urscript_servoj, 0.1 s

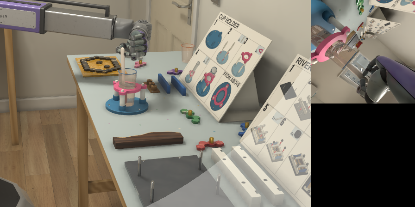R joints 6 87 226 -89 -90 4, 694 -295 189, -69 -72 -2, 72 -69 0, 0, tips 18 37 104, 19 58 104, 7 33 70, -8 29 64, -17 31 56. Torso joints 600. Base. Camera 818 -1889 659, 0 93 -37, 100 2 4
servoj([0.1052, 1.5119, 0.226, -1.5546, -1.5794, 0.0717])
rq_move(255)
set_thumb([0.018, 0.037, 0.104])
set_index([0.019, 0.058, 0.104])
set_middle([0.007, 0.033, 0.070])
set_ring([-0.008, 0.029, 0.064])
set_little([-0.017, 0.031, 0.056])
set_torso([0.600])
set_base([0.000, 0.000, 0.0000])

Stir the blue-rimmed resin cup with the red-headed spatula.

servoj([0.1194, 1.5135, 0.244, -1.5560, -1.5662, 0.0692])
set_thumb([0.017, 0.039, 0.102])
set_index([0.020, 0.052, 0.100])
set_ring([-0.008, 0.029, 0.062])
set_little([-0.017, 0.031, 0.057])
